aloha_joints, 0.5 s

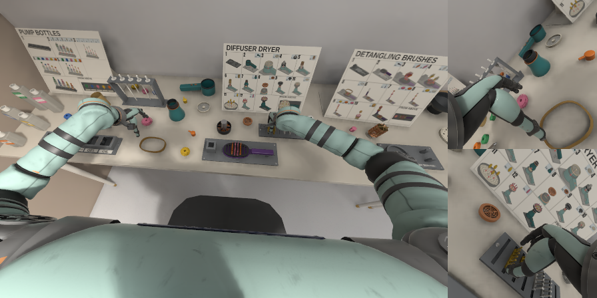R joints 45 42 -58 89 44 -70 83, 540 -185 38, 0 0 -100, 100 -2 0, 31, tips 13 9 105, 13 70 106, 5 36 63. L joints 10 61 -13 109 64 -72 49, 454 381 116, -1 0 -100, -100 2 1, 81, tips 13 10 103, 18 -89 104, 3 -89 105. Torso joints 301. Base. Camera 95 5 630, 46 3 -89, 7 -100 0
[0.174, 1.069, -0.230, 1.909, 1.119, -1.251, 0.855, 1.00, 0.013, 0.010, 0.103, 0.018, -0.089, 0.104, 0.003, -0.089, 0.105, 0.781, 0.739, -1.015, 1.556, 0.767, -1.225, 1.442, 0.39, 0.013, 0.009, 0.105, 0.013, 0.070, 0.106, 0.005, 0.036, 0.063, 0.301, 0.000, 0.000, 0.000]

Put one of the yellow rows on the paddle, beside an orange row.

[0.174, 1.069, -0.230, 1.909, 1.119, -1.251, 0.855, 1.00, 0.013, 0.010, 0.103, 0.018, -0.089, 0.104, 0.003, -0.089, 0.105, 0.767, 0.719, -1.024, 1.518, 0.730, -1.184, 1.430, 0.38, 0.013, 0.010, 0.105, 0.013, 0.069, 0.106, 0.005, 0.036, 0.063, 0.301, 0.000, 0.000, 0.000]
